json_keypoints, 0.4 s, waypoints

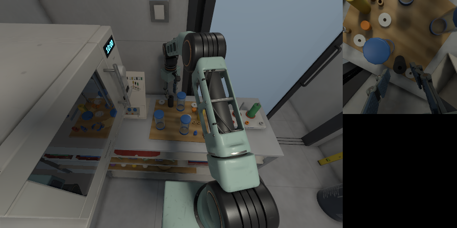R 642 176 134, -1 0 -100, -71 71 0, 56. Base. Camera -5 139 760, 61 3 -79, 5 -100 0
{"arm": {"points": [643.2, 176.4, 253.5, 669.3, 149.6, 133.4, 615.7, 202.9, 133.6]}, "base": [0.0, 0.0, 0.000]}

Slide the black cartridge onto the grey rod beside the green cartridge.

{"arm": {"points": [645.2, 175.6, 206.9, 671.5, 149.0, 86.8, 617.8, 202.4, 87.0]}, "base": [-0.2, 0.2, 0.000]}
